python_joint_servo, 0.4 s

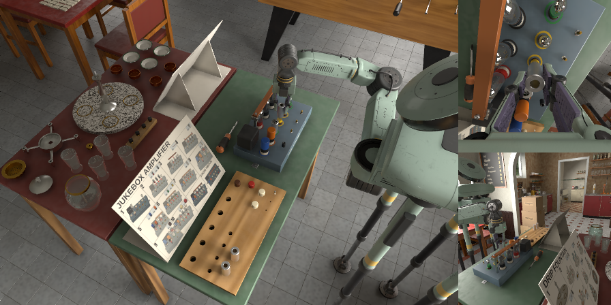R joints 86 103 -73 107 108 -101 -85, 613 -229 132, 0 0 -100, -94 -35 0, 26. Torso joints 621. Base. Camera 303 780 1189, 29 -53 -79, -89 -46 -2
arm.servo_j([1.509, 1.803, -1.280, 1.875, 1.886, -1.771, -1.492])
arm.gripper.move(0.026)
torso.move(0.621)
base.move(0.000, 0.000, 0.000)

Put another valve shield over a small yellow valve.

arm.servo_j([1.524, 1.776, -1.341, 1.916, 1.846, -1.710, -1.384])
arm.gripper.move(0.014)
